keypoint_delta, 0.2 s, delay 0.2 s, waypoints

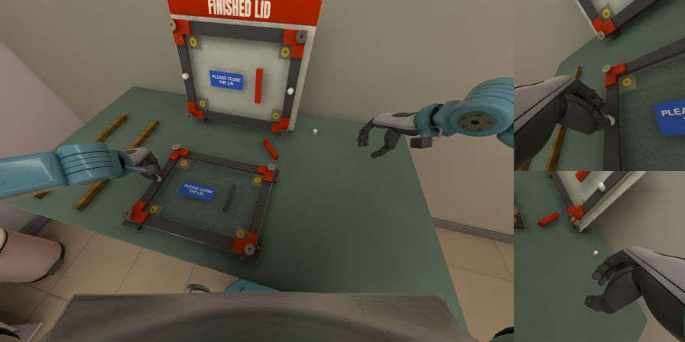R 320 361 332, 0 100 0, -30 1 95, 30, tips 15 24 124, 24 70 125, 7 69 126. L -319 444 297, 0 100 1, 26 1 -97, 4, tips 15 -38 125, 24 -56 125, 7 -56 126. Base. Head 0 55. Camera 500, 0 82 57, 100 0 0

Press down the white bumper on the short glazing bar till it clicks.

R500500500502501496499501505t499500500i500500500m500500500 L501500499498500504501500495t500497500i499503500m500501500 B500500500 E501500
